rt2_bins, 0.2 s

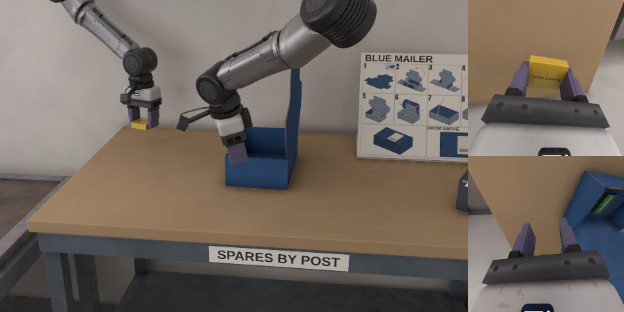R -134 -124 139, 27 -9 -96, 80 58 16, 44. L 105 291 86, 0 1 -100, 4 100 1, 54. Base. Camera -1282 -699 622, 83 42 -36, 45 -89 -1

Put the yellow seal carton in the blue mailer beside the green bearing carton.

0 128 128 128 128 128 128 136 135 85 135 128 128 137 114 128 128 128
